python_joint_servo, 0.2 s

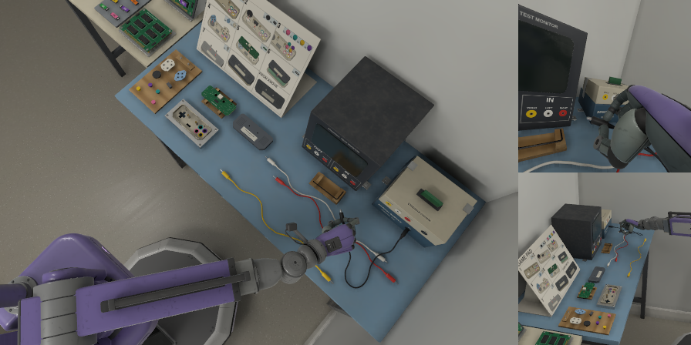R joints 39 75 27 77 -20 -54, 639 -343 82, 65 10 -75, 63 -62 47, 0, tips 18 37 104, 20 57 104, 7 32 70, -8 29 64, -17 31 57. Torso joints 607. Base. Camera 370 -277 1056, 22 21 -95, 64 -77 -2
arm.servo_j([0.674, 1.306, 0.027, 1.345, -0.348, -0.939])
arm.gripper.move(0.000)
arm.move_thumb(0.018, 0.037, 0.104)
arm.move_index(0.020, 0.057, 0.104)
arm.move_middle(0.007, 0.032, 0.070)
arm.move_ring(-0.008, 0.029, 0.064)
arm.move_little(-0.017, 0.031, 0.057)
torso.move(0.607)
base.move(0.000, 0.000, 0.000)

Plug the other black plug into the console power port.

arm.servo_j([0.657, 1.304, 0.036, 1.514, -0.158, -1.057])
arm.move_thumb(0.018, 0.040, 0.101)
arm.move_index(0.020, 0.051, 0.100)
arm.move_ring(-0.008, 0.029, 0.063)
arm.move_little(-0.017, 0.031, 0.058)
